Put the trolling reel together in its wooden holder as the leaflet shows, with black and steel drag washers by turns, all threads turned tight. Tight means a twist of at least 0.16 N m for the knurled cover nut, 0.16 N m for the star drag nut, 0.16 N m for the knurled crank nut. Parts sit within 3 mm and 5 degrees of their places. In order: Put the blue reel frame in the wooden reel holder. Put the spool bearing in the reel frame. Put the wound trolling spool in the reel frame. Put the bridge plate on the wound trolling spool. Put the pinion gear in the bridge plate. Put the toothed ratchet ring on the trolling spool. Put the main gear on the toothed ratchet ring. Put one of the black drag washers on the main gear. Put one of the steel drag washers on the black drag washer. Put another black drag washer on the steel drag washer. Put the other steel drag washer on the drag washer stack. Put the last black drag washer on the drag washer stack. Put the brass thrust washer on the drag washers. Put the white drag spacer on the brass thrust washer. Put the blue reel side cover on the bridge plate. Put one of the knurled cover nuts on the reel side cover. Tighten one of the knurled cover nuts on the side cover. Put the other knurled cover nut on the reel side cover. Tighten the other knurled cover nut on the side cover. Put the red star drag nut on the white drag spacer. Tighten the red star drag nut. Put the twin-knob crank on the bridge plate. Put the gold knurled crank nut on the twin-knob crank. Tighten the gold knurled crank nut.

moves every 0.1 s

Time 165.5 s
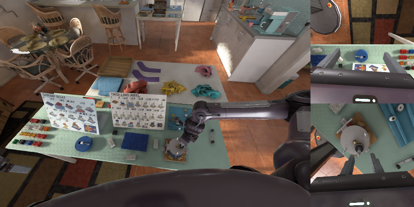C553 R545666307500600501566500575039e610563294 L360626265500600500402500519110e377535197

R519501535500522500500
R518509531500519500500
R514512521500514500500e497501503
R508508510500508500500e497501503
Re499501501
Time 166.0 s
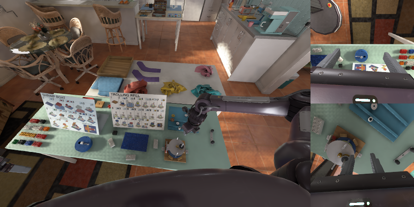C553 R552670321500600500586500552039e610563293 L360626265500600500402500519110e377535196

hold
R501500498501500500500
R501500499
hold
hold
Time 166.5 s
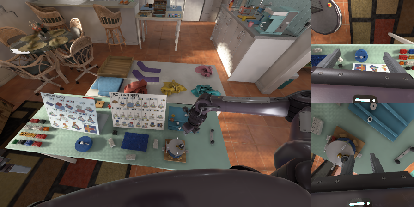C553 R552670321500600501586499551039e610563293 L360626265500600500402500519110e377535197

hold
B503501500
B511502500
B522503500
B532505499
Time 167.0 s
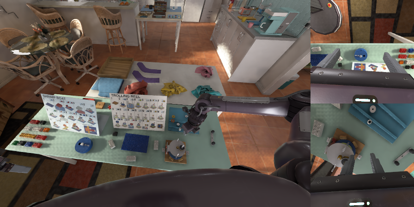C553 R552669322500600501586499551039e609563297 L360626266500600500402500519110e375536201

B540506499
B544507499
B545507500
B542506499
B535505499
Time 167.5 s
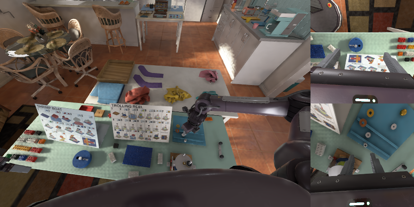C553 R552670320500600500586500551039e611563291 L360627265500600500402500519110e377535195

B526504500
B515502500
hold
hold
hold
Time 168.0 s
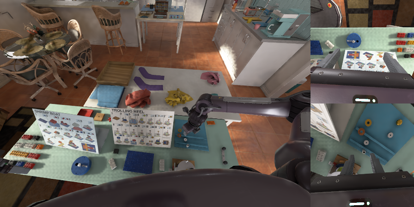C553 R552669320500600501586499551039e611563292 L360626264500600500402500519110e377535195

hold
hold
hold
hold
hold
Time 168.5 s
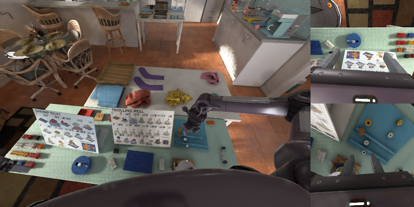C553 R552670321500600501586500551039e610563293 L360627265500600500402500519110e377535196

hold
R502507505500503500500
R502517513500506500500
R503529522500510500500
R505537528500513500500
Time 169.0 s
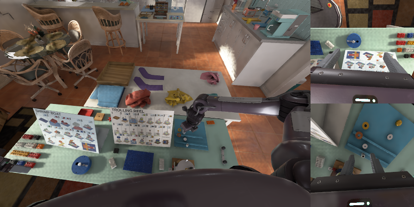C553 R553677327500600501590499543039e606567296 L360626265500600500402500519110e377535197

R503542530500514501500
R499542530501514501500
R492538525501513500500
R487531518501511500500
R490520509501506501500
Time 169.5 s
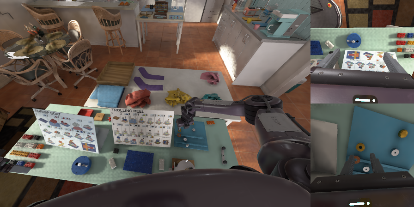C553 R550698341500600500598500520039e591580302 L360626265500600500402500519110e377535196

R498511502500502500500
R501505500
hold
hold
hold
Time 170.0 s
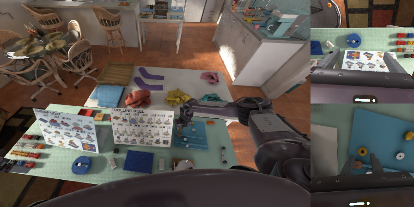C553 R549702342500600500598500518039e588582303 L360626265500600500402500519110e377535196

R501510501501502501500
R502521502501503501500
R502521500
R501514500
R500507499
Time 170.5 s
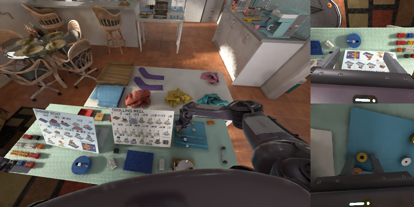C553 R549710343499600501599501515039e584587302 L360626265500600500402500519110e377535196

hold
hold
R502499499500500500483
hold
hold
